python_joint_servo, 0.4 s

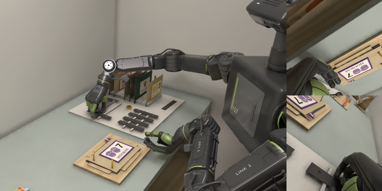R joints 62 64 -68 60 115 -64 -68, 523 -454 863, -1 0 -100, 63 78 0, 8, tips 18 30 106, 18 63 108, 6 44 70, -10 40 62, -21 39 56. L joints 54 7 -93 124 4 -86 -101, 358 -140 939, 83 -56 1, 6 10 99, 14, tips 15 -32 125, 24 -61 126, 7 -62 125, -10 -40 66, -21 -39 60. Torso joints 417. Base. Camera 567 738 1528, -18 -89 -42, -98 17 7
right.servo_j([1.085, 1.109, -1.184, 1.039, 2.012, -1.113, -1.179])
right.gripper.move(0.008)
right.move_thumb(0.018, 0.030, 0.106)
right.move_index(0.018, 0.063, 0.108)
right.move_middle(0.006, 0.044, 0.070)
right.move_ring(-0.010, 0.040, 0.062)
right.move_little(-0.021, 0.039, 0.056)
left.servo_j([0.942, 0.122, -1.628, 2.170, 0.074, -1.509, -1.768])
left.gripper.move(0.014)
left.move_thumb(0.015, -0.032, 0.125)
left.move_index(0.024, -0.061, 0.126)
left.move_middle(0.007, -0.062, 0.125)
left.move_ring(-0.010, -0.040, 0.066)
left.move_little(-0.021, -0.039, 0.060)
torso.move(0.417)
base.move(0.000, 0.000, 0.000)

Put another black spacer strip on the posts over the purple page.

right.servo_j([1.143, 1.158, -1.171, 1.182, 1.959, -1.140, -1.037])
right.gripper.move(0.000)
right.move_thumb(0.018, 0.035, 0.104)
right.move_index(0.019, 0.055, 0.105)
right.move_middle(0.006, 0.044, 0.066)
right.move_ring(-0.010, 0.041, 0.058)
right.move_little(-0.021, 0.040, 0.053)
left.servo_j([0.942, 0.122, -1.628, 2.172, 0.073, -1.509, -1.767])
left.gripper.move(0.015)
left.move_thumb(0.015, -0.031, 0.125)
left.move_index(0.023, -0.062, 0.126)
left.move_ring(-0.010, -0.040, 0.067)
